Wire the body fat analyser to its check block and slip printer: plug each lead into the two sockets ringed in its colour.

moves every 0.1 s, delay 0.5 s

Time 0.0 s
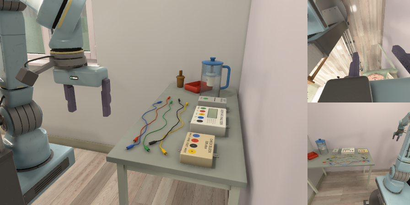C521 R459553366500600501596501472072e401487421

hold
B501500497
B502500488
B504500475
B506500462
B508500452
B510501442
B511502436
B511501431
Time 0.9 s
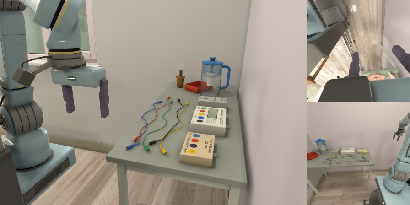C521 R457553364500600501595501468072e401487421

B512502427
B512504424
B512504424
B512504427
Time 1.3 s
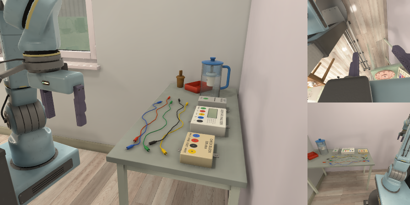C521 R447553355500600501588501453072e401487421

B510505434
B509505441
B508504448
B505504458
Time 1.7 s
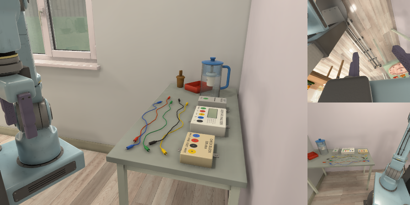C521 R431553347500600501575500434072e402487422

B503503469
B502501481
hold
hold
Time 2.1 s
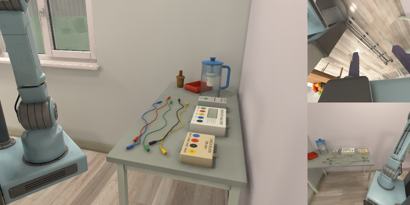C521 R416553344500600501561501421072e401487423

hold
hold
hold
R503500506501501501500
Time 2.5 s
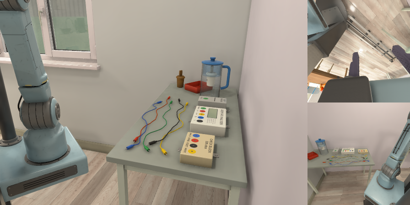C521 R410553343500600501556501417072e400487423

R507500513502503502500
R513501525503505504500
R518503535505507506460
R523505544506509508460
R525508546507510508460
